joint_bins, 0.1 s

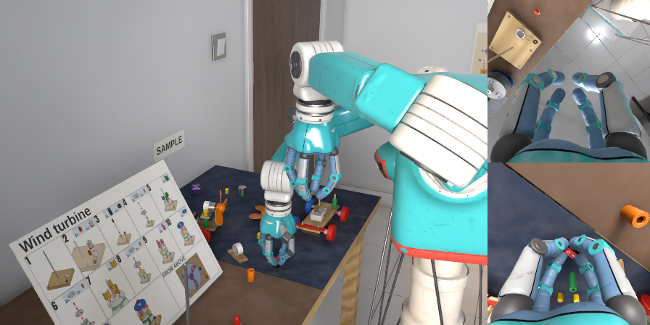R joints 74 4 -74 78 69 -87 108, 374 81 26, 0 1 -100, 93 -36 0, 14, tips 0 -10 123, 10 0 123, 0 18 123, -12 0 122. L joints 138 101 -107 137 -56 91 -45, 268 322 327, 1 0 -100, -22 -97 0, 18, tips 0 16 123, 16 0 124, 0 -16 123, -16 0 124. Torso joints 422. Base. Camera 163 1103 689, 25 -89 -37, -96 -27 -1

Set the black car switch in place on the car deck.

131 129 131 132 130 123 130 0 128 128 128 128 128 128 128 128 128 128 128 128 128 128 128 128 128 128 128 37 128 128 128 128 128 128 128 128 128 128 128 128 128 128 128 128
